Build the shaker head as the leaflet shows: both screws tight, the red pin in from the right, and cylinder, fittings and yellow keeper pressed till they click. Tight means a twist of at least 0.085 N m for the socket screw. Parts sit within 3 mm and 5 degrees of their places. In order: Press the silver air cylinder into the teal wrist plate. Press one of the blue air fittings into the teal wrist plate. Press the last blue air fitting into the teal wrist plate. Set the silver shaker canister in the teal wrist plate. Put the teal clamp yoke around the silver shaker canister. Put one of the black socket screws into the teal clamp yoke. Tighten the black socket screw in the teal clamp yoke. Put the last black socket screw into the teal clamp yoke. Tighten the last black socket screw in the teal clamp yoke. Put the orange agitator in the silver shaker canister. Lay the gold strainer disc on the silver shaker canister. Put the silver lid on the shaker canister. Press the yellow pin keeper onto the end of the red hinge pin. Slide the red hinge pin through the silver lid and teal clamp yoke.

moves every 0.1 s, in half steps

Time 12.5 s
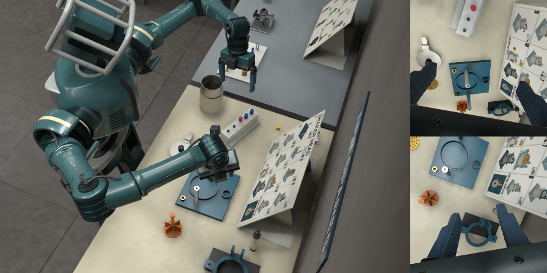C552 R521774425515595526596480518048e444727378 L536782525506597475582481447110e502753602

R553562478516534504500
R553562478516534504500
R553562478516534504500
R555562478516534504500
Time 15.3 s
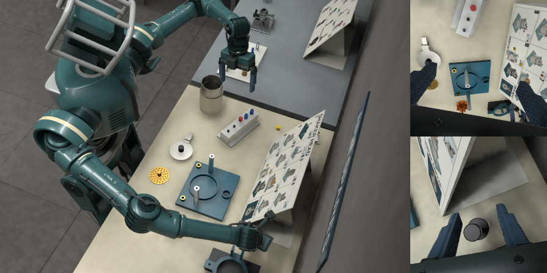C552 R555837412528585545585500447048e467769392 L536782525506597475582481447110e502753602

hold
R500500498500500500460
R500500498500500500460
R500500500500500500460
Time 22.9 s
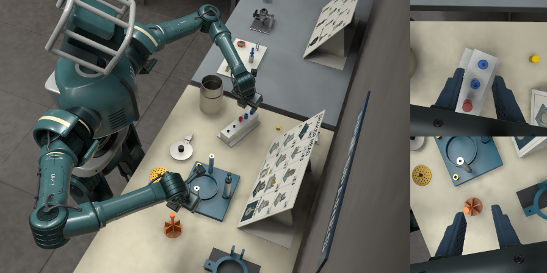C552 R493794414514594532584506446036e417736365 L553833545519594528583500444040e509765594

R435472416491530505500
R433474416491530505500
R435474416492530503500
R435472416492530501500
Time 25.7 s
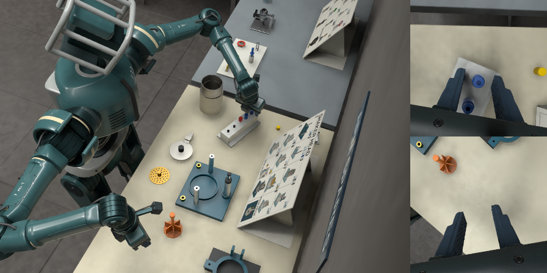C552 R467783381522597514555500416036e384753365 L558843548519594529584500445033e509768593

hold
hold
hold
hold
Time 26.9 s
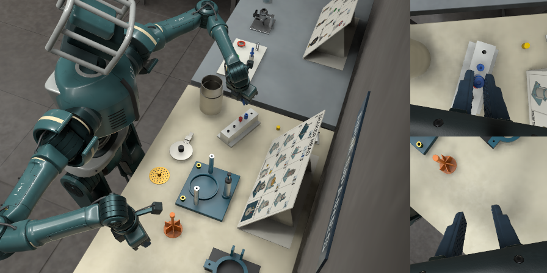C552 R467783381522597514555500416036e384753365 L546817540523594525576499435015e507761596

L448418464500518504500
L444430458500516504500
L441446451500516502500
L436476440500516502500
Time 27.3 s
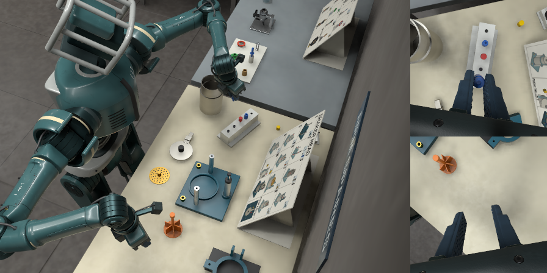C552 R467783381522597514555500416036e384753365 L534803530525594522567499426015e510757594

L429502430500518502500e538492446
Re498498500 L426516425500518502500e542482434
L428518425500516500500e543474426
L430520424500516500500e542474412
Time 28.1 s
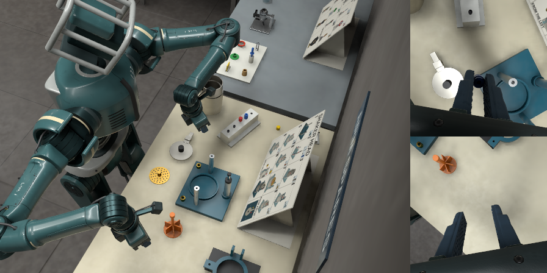C552 R467783381522597514555500416036e384753365 L507810495529594515546500411015e526750556

L456518405498518500500e507508388
L458522407498516500500e495512387
L462530407500516500500
L471546414500518500500
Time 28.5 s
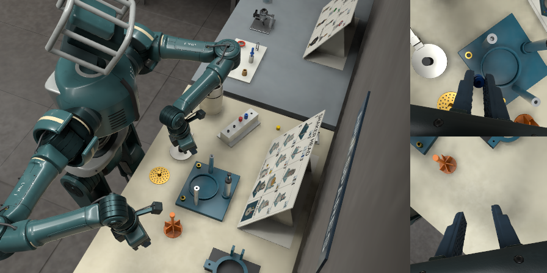C552 R467783381522597514555500416036e384753365 L498816475531594512535500406015e525752531

L479562421498518498500
L482572426498518498500
L484576426498518498500
L484578426498518500500
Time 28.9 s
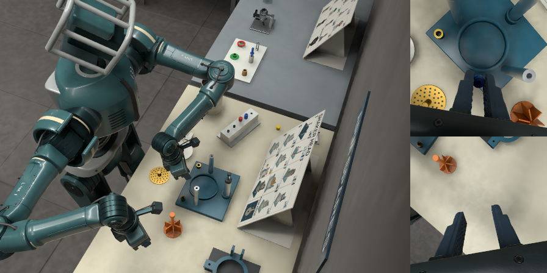C552 R467783381522597514555500416036e384753365 L494831458533594507523500403015e520761515

L486572432498516500500
L491544457498510500500
hold
L502500500500502500500
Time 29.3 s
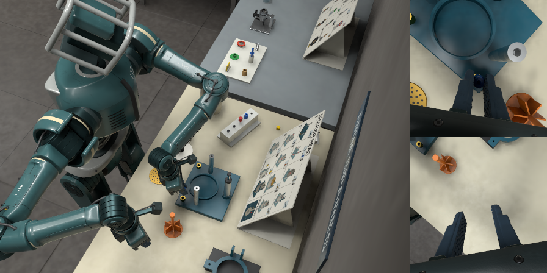C552 R467783381522597514555500416036e384753365 L492839451534594505517499401015e516766507

hold
L502500500
L500504500
L496516496
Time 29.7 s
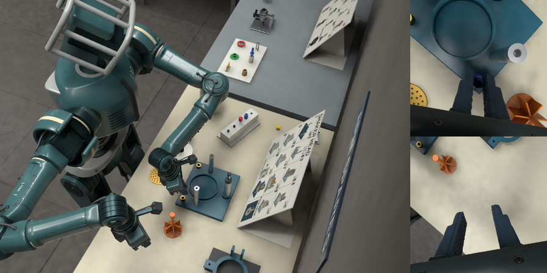C552 R467783381522597514555500416036e384753365 L492840451534594505516499401015e516766507

L493530493
L495528493
L496520496
L500518500
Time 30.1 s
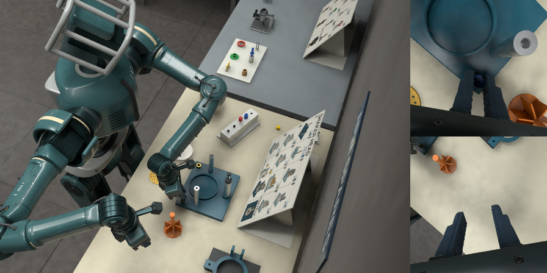C552 R467783381522597514555500416036e384753365 L491845449534594505516499401015e514769505

L500520502
L500522500
L500522498
L500514500
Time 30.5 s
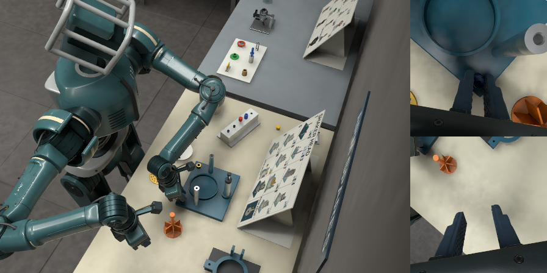C552 R467783381522597514555500416036e384753365 L491848450534594505517499401015e514771505

R502502498
hold
hold
L502506500
L502498500
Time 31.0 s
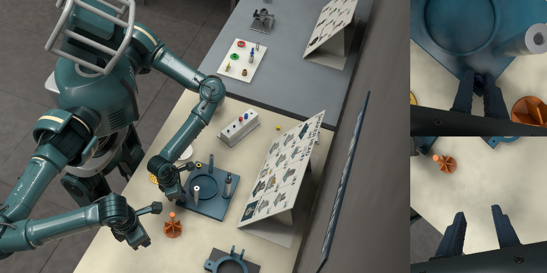C552 R467783381522597514555500416036e384753365 L491848450534594505516499401015e514771505

hold
hold
hold
hold
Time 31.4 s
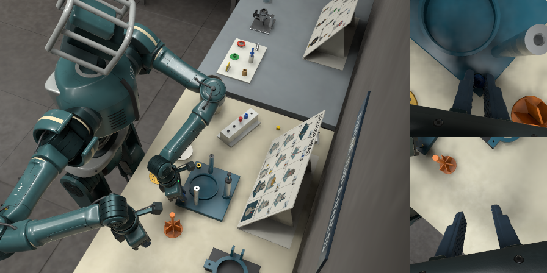C552 R468783381522597514555500416036e384753365 L491848450534594505516499401015e514771505

L502498498500500500526
hold
L500498500
hold
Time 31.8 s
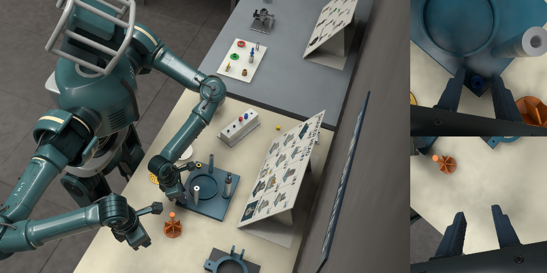C552 R468783381522597514555500416036e384753365 L491848450534594505516499401040e514771505

hold
hold
L500496500
L500468500
L501444508500498500500
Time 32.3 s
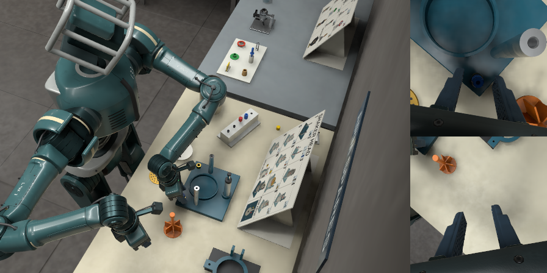C552 R468783381522597514555500416036e384753365 L491845450534594505516499401041e514769505

L507454547500490500500
L514478588500480502500
L520492609500476502500
L522494611500474502500
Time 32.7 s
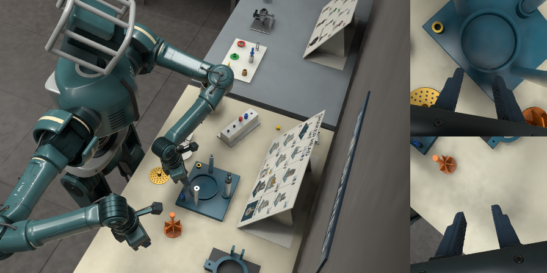C552 R468783381522597514555500416036e384753365 L494838465532594508528499404041e521765517

L528494608500474502500
L534494607502474502500
L538494605502476502500
L541494603502476502500
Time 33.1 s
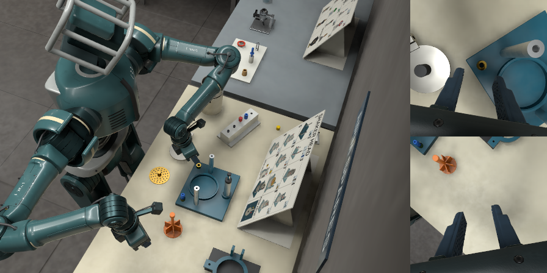C552 R468783381522597514555500416036e384753365 L501837488529595514545499411041e526763540

L547492598502474500500
L556492593502474500500
L565492586500476500500
L571494581500476500500
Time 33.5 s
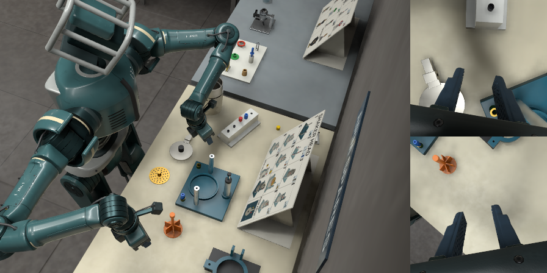C552 R468783381522597514555500416036e384753365 L513835508526595519561499420041e524759565

L576492577502476498500
L578492575502474498500
L583492570502474498500
L587492564502476498500
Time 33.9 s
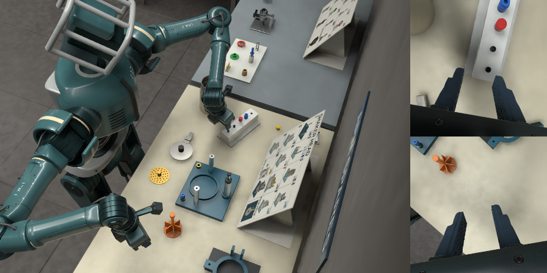C552 R468783381522597514555500416036e384753365 L530833525522594524574500433041e517757582

L590494560502476498500
L586494556502478496500
L554494534502486498500
L519496512
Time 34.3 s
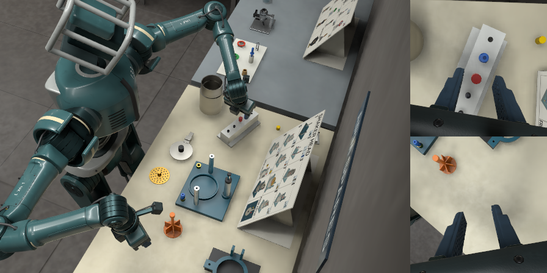C552 R468783381522597514555500416036e384753365 L547832536519594529584500445041e514756588

hold
L498500498500500498500
hold
hold
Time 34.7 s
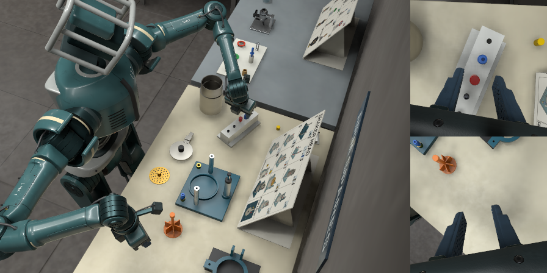C552 R468783381522597514555500416036e384753365 L547832536520594529584500445041e514756588

L511520509
L522538521500502500500
L521544525e497508506
L516540522
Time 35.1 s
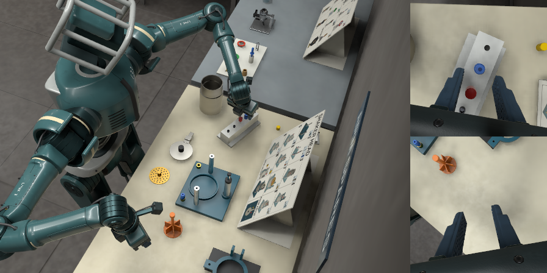C552 R468783381522597514555500416036e384753365 L550838539520594529583500445041e514758588

L510530515
L507520511
L504510504
hold
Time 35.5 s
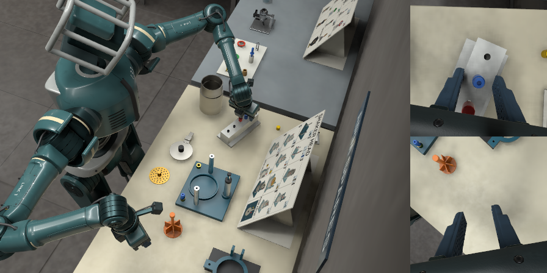C552 R468783381522597514555500416036e384753365 L552843542520594529583500445041e514759588

hold
hold
L500498500500500498460
hold
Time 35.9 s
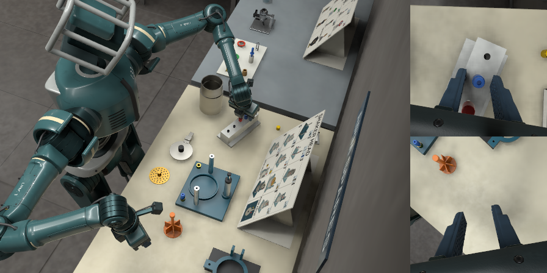C552 R468783381522597514555500416036e384753365 L552843542521593529583499445030e514759588

L500500500500500500500
hold
hold
hold
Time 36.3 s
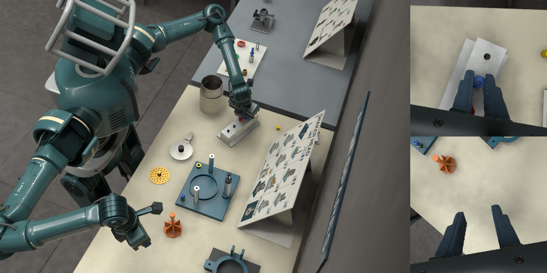C552 R468783381522597514555500416036e384753365 L552843542520593529583499445015e514759588

L500486500
L500460500
L498434498
L493418493
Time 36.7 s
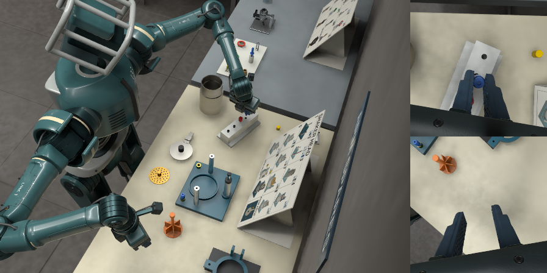C552 R468783381522597514555500416036e384753365 L551833541520594529583499445015e512757590

L477430473500510502500
L454466446500524504500
L438494427500532504500e522490468
L431508420498534504500e527492457
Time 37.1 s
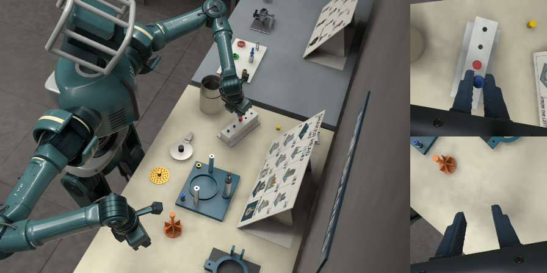C552 R468783381522597514555500416036e384753365 L543826531523594525574500433015e514753588

L427510417498534502500
L427510417498536502500
L427510415498536502500
L427512415498536502500
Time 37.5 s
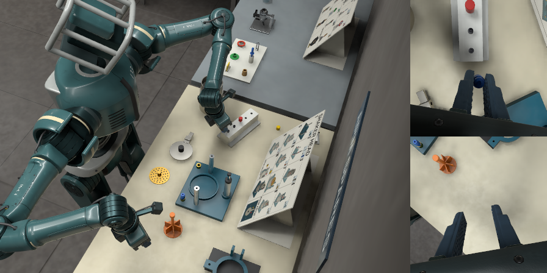C552 R468783381522597514555500416036e384753365 L527828513528595517554500416015e521754575

L429510416500534500500
L429510417500534500500e525504402
L431512418500536498500
L433516420500536498500
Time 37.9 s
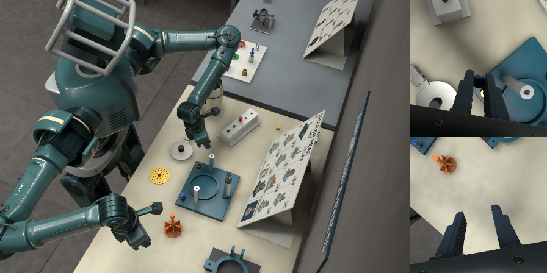C552 R468783381522597514555500416036e384753365 L510831493532594509527499404015e526756554

L447534438500528500500
L470566464498514500500
L487568487
L496538496
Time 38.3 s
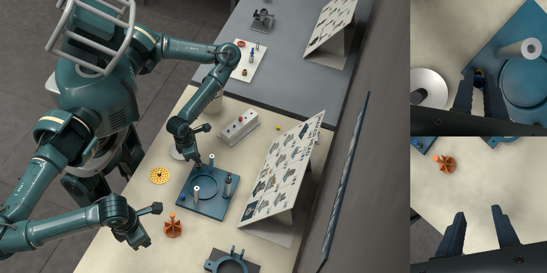C552 R468783381522597514555500416036e384753365 L504842486533594505518499402015e526764541

L500508500500502500500
hold
hold
L506502499
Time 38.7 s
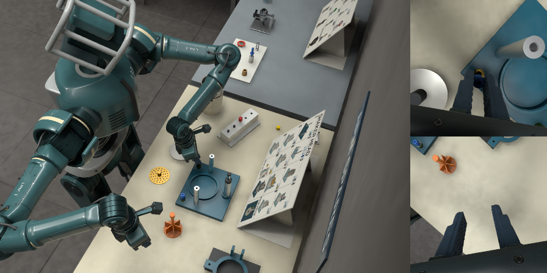C552 R468783381522597514555500416036e384753365 L504843485533594505517499401015e526764541

L508506497
L506510499
L502514500
L500518500
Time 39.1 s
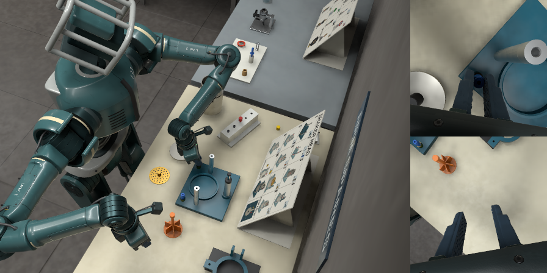C552 R468783381522597514555500416036e384753365 L505845485533594505517499401015e526765541

L500520500
L500522500
L500520500
L500512500
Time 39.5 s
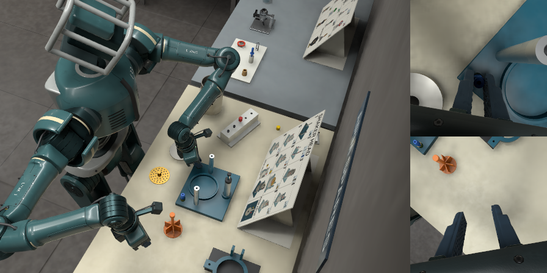C552 R467783381522597514555500416036e384753365 L505848485534594505517499401015e526768540

hold
hold
L500504500
L500498500
L500496500
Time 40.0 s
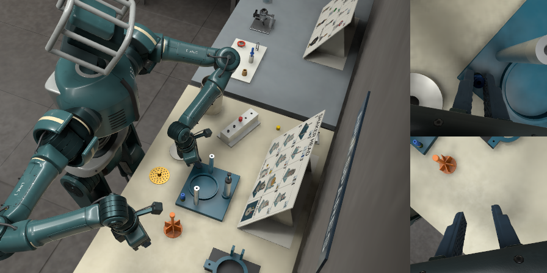C552 R468783381522597514555500416036e384753365 L505848485534594505517499401015e526768540

hold
hold
L500496500500500500515
L500496500500500500514
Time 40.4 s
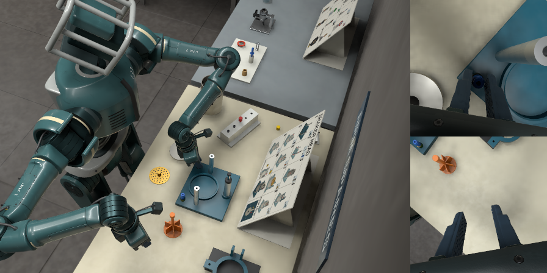C552 R468783381522597514555500416036e384753365 L505848485534594505517499401019e526768540

hold
hold
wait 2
L500468500500498500540
L500434500500498500540
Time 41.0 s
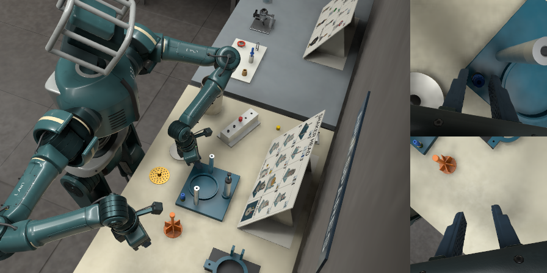C552 R468783381522597514555500416036e384753365 L505845485533594505518499402034e526766541

L500410500500500500540
L500404502500500500540
L507416513498494502540
L515436528496486504540
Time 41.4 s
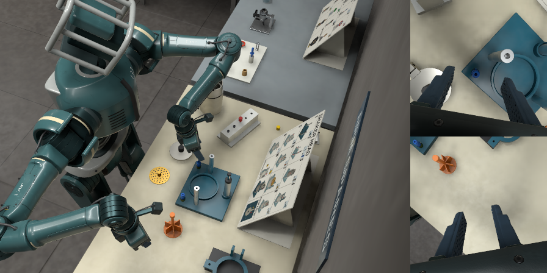C552 R468783381522597514555500416036e384753365 L505828486533594504518498402065e527755545

L525460545493476505540
L532480556489468507500
L535488560489466507500
L537490561489466507500
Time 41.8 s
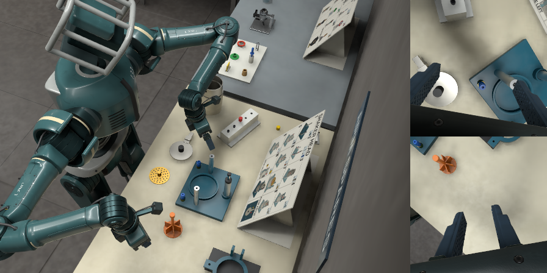C552 R468783381522597514555500416036e384753365 L512820497528596504539493408106e524752564

L537490561489464509500
L535490562489464509500e462496588
L535490562491464507500
L533490562493464507500
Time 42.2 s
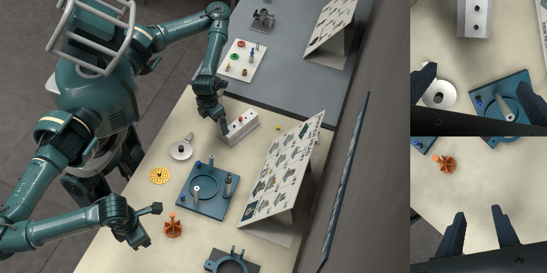C552 R468783381522597514555500416036e384754365 L520818511521598503563489423110e516752583

L525490563493466507500
L515490566493466507500
L502488569493464507500
L490488571493464507500
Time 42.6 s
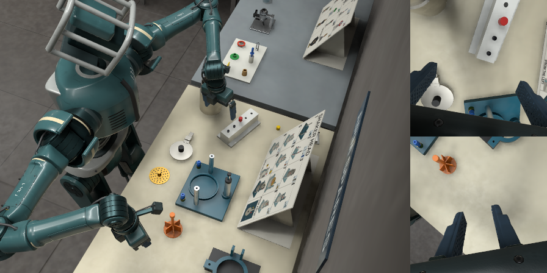C552 R468783381522597514555500416036e384753365 L524815526514599502581489443110e505754599

L484490571495464509500
L482490570495464509500
L482490570495464508500
L482490572497464508500
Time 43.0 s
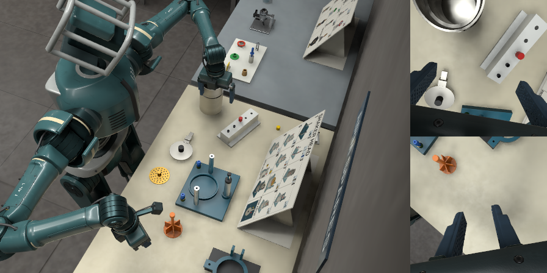C552 R468783381522597514555500416036e384753365 L520813541508600501594493467110e490756611

L482490572499464510500
L484494569499466510500
L487512559497470508500
L489528545497478506500
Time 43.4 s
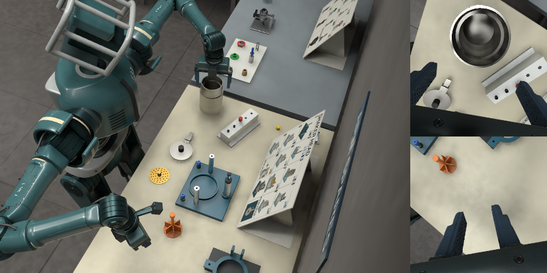C552 R468783381522597514555500416036e384753365 L516812556502600500600498492110e474759619

L493522523500488502500
L499508508
hold
hold
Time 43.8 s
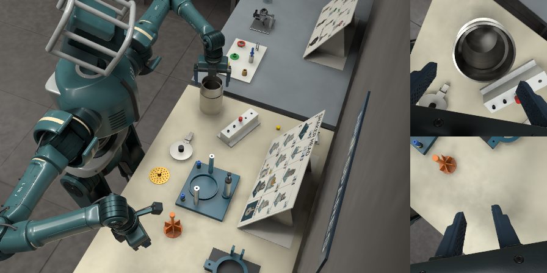C552 R468783381522597514555500416036e384753365 L516815559501600500600499497110e470760620

L503518512502500500500
L503534525
L501542524502502502500
L502542518
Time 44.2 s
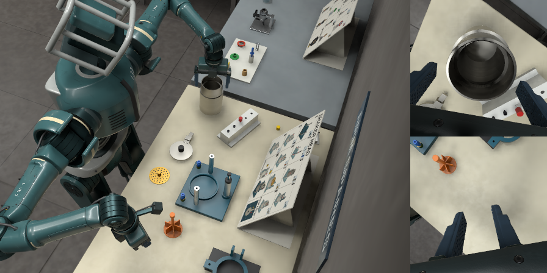C552 R468783381522597514555500416036e384753365 L516822563500600501600500496110e469759620

L502540514500500500500
L500538514
L499524510
hold
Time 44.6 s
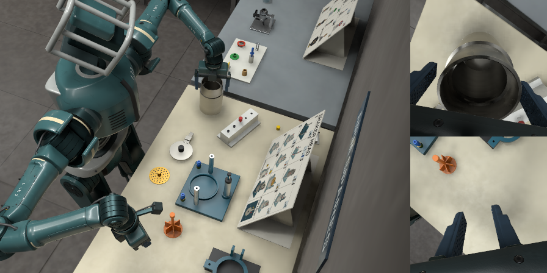C552 R468783381522597514555500416036e384753365 L516829566500600501600500496110e468759621

hold
hold
L500500500500500500460
L500500500500500500460
L500500500500500500460
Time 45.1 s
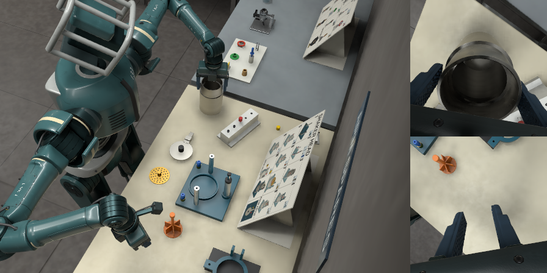C552 R468783381522597514555500416036e384753365 L516829566500600501600500496091e467759621

L500500500500500500460
L500500500500500500460
L500500500500500500490
L500490500500500500490
L500470500500500500490
